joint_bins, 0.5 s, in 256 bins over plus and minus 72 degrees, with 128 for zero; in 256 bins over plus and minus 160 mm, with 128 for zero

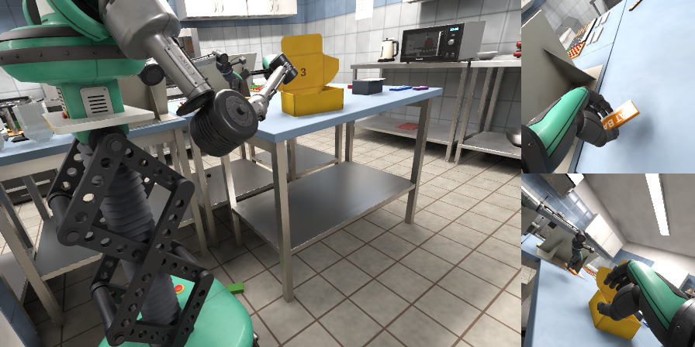R joints 16 30 -21 107 90 -33 -55, 515 -37 1028, 45 62 -65, 36 54 76, 36, tips 15 21 125, 21 72 126, 4 72 125, -13 73 121, -28 75 109. L joints 53 26 -24 53 16 -65 33, 677 376 927, 1 -1 -100, -88 -47 -1, 28, tips 15 -23 125, 20 -65 126, 4 -65 125, -13 -64 121, -28 -61 109. Torso joints 332. Base. Camera -149 -768 1117, 57 72 -40, 75 -65 -9

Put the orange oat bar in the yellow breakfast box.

128 128 128 128 128 128 128 96 128 128 128 128 128 128 128 128 128 128 128 128 128 128 128 123 131 129 139 137 124 124 34 127 128 128 128 128 128 128 128 128 128 128 128 128 128 128 128 128 128 128
